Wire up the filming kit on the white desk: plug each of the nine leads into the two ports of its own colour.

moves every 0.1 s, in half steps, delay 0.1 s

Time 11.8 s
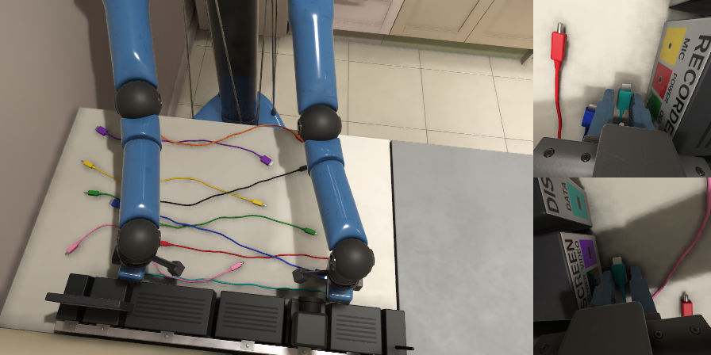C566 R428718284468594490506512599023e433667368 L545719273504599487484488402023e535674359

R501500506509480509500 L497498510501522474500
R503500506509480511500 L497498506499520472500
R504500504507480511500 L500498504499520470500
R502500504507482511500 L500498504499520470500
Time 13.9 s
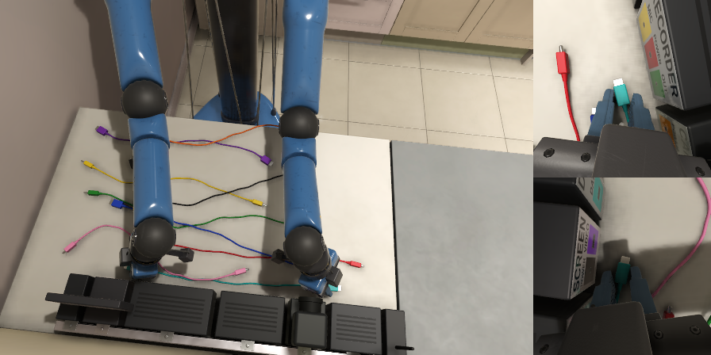C566 R428718285459591492480500598023e436667369 L545718275537591480452500412023e525684365

R496500502500510500500 L508500499500480500500
L504500500
R500500500500502500500
R500500500500502500477 L500500502500500500477
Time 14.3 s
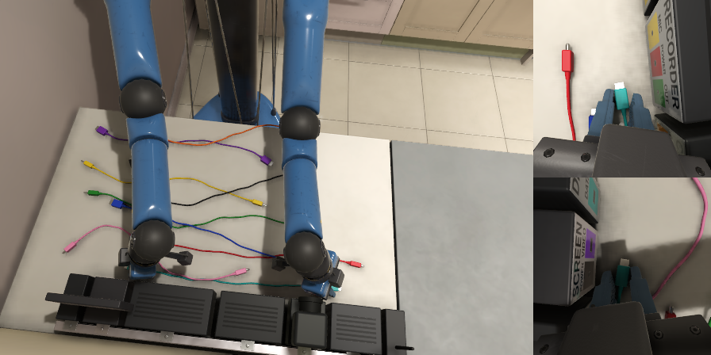C566 R427719286458591494485500599023e436665368 L546718275539591484463500407023e525681363

hold
hold
hold
hold
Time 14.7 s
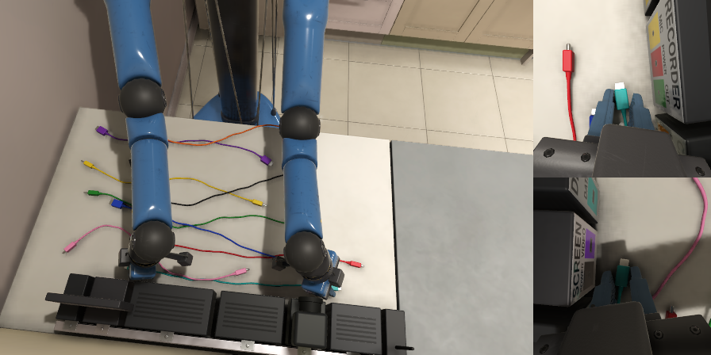C566 R427719285458591494486500599023e436664367 L546718275539591484463500407019e525681363

hold
R500498502
hold
R500498500 L500496500
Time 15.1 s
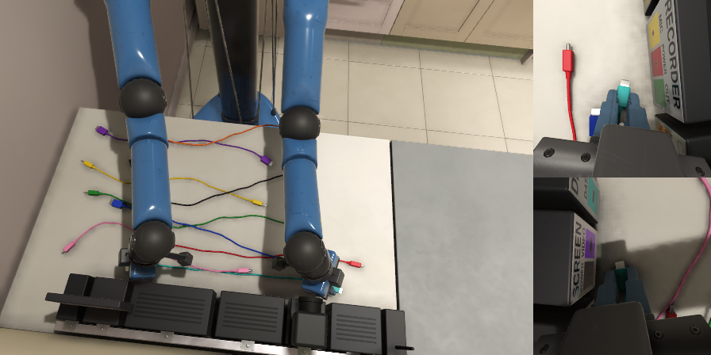C566 R427719286458591494486500599015e436665367 L546718275539591484463500407014e525681363

R502486500500498500500 L500486500500502500500
R502472498500496500500 L498472500500504500500
R502458498500494500500 L496456500500506500500
R502444498500490500500 L496444498500508500500
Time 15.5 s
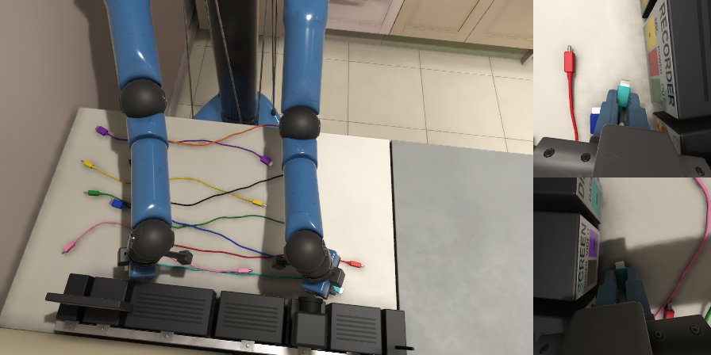C566 R428716285459591494484500599015e436665367 L546716275539591484461500408014e525680363

R502442496500484500500 L496442496500514500500
R503448492500480500500 L497446494500520500500
R503458492500478502500 L497458492500522500500
R503470494500480502500 L497470494500522500500
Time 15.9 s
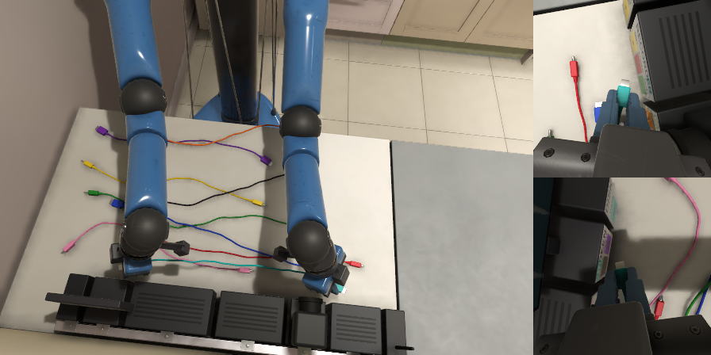C566 R428704284460591489473500596015e436665368 L545703274537591479451500413014e525678361

R500486496500488500500 L498484498
L500496500500504500500
R500498500
hold
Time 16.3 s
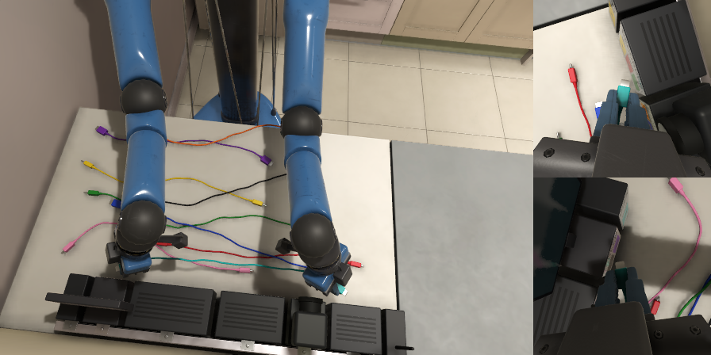C566 R429700283461591485464500593015e436666368 L544699273534591476443500418014e525677361

hold
hold
R496496502500494500500 L486496502500506500500
R492494503500486500500 L467492504500512500500
R485490504500480500500 L441488505500520500500
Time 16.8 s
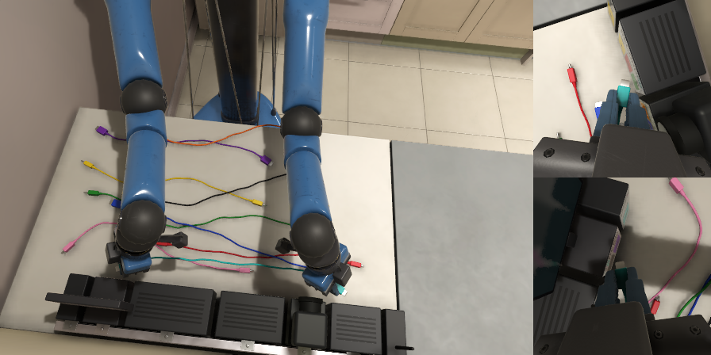C566 R429699283461591484462500592015e436667368 L543699273534591475441500419014e525678361

R481486504500474500500 L418486509500526500500
R477482503500472500500 L406484511500526498500
R475484505500472500500 L402484511500526500500
R477484505500472500500 L400484511500528500500
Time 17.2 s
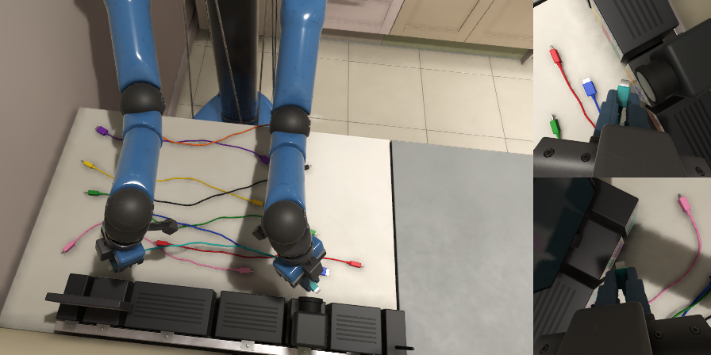C566 R425696284465591477445500584015e433673371 L527696275530590469428500431014e518680363

R477484505500472500500 L400484511500528500500
R477482503500472500500 L400484511500528500500
R477484503500470500500 L400484511500528500500
R477484505500472500500 L400482511500528500500
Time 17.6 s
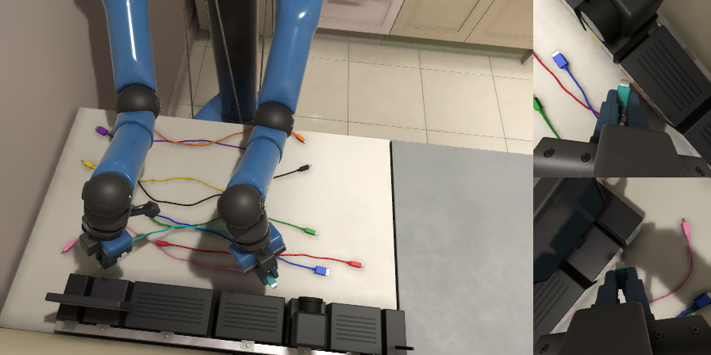C566 R420693285471591470428500570015e428677373 L504693278522590464415500448014e508681365

R477484505500472500500 L398482510500528502500
R477486503500472500500 L400488511500528502500
R477490503500472500500 L400492511500528500500
R477496505500472500500 L400496511500526500500
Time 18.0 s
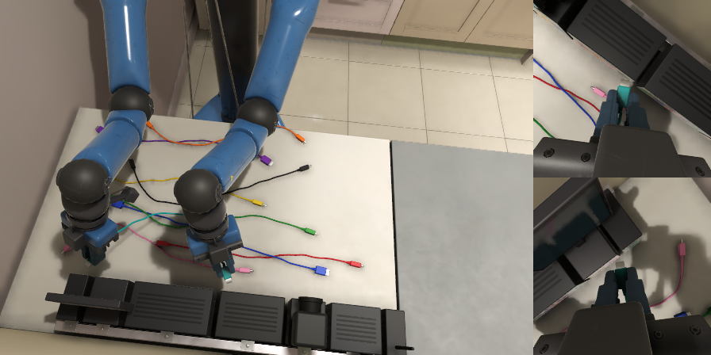C566 R415690286479591464414500552015e423680374 L482690280514590460405500468014e498679367

R477504505500472500500 L400502511500526500500
R477520503500472500500 L400520511500528500500
R477536503498472500500 L402538511500528502500
R479556504498472500500 L410558510500528502500
